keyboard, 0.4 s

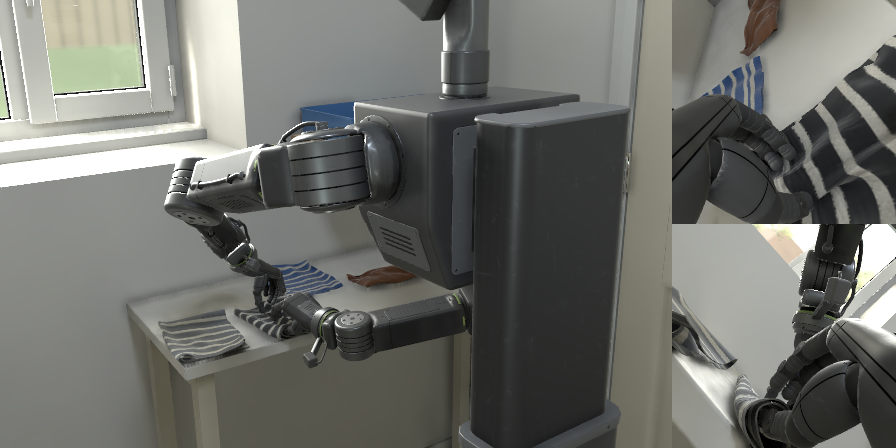R -127 587 1302, -48 60 64, -52 -78 35, 16, tips 12 25 104, 17 54 105, 3 54 106, -11 54 102, -23 56 92. L -160 599 1423, 0 100 0, -68 0 -74, 28, tips 12 -19 104, 18 -60 105, 3 -60 105, -11 -60 102, -23 -62 92. Base. Camera 1420, -1 29 96, 100 3 0

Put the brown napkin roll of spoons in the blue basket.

R> d9 r1 s12 x1 L> f1
